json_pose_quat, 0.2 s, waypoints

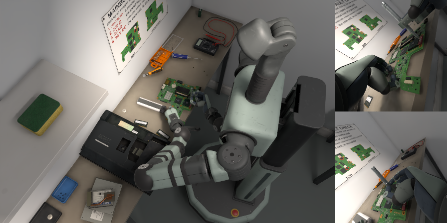R 301 -159 821, 100 -4 1, -4 -100 -5, 0, tips 14 29 91, 16 46 91, 5 38 53, -9 36 47. L 366 -62 761, 25 -33 -91, -56 72 -42, 5, tips 15 -27 88, 15 -53 91, 5 -36 63, -8 -34 56. Base. Camera 153 550 1971, 17 -45 -87, -95 -30 -4
{"right": {"position": [0.301, -0.159, 0.821], "rotation": [0.001, -0.702, 0.031, -0.712], "gripper": 0.000, "thumb": [0.014, 0.029, 0.091], "index": [0.016, 0.046, 0.091], "middle": [0.005, 0.038, 0.053], "ring": [-0.009, 0.036, 0.047]}, "left": {"position": [0.366, -0.062, 0.761], "rotation": [0.067, -0.318, 0.924, -0.202], "gripper": 0.005, "thumb": [0.015, -0.027, 0.088], "index": [0.015, -0.053, 0.091], "middle": [0.005, -0.036, 0.063], "ring": [-0.008, -0.034, 0.056]}, "base": [0.000, 0.000, 0.000]}

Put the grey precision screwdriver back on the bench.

{"right": {"rotation": [0.014, -0.703, 0.019, -0.711], "thumb": [0.014, 0.031, 0.090], "index": [0.017, 0.041, 0.088], "middle": [0.005, 0.037, 0.054], "ring": [-0.009, 0.036, 0.048]}, "left": {"position": [0.366, -0.062, 0.756], "rotation": [0.067, -0.317, 0.924, -0.201], "gripper": 0.008, "thumb": [0.015, -0.023, 0.089], "index": [0.015, -0.052, 0.092], "middle": [0.005, -0.037, 0.062]}}
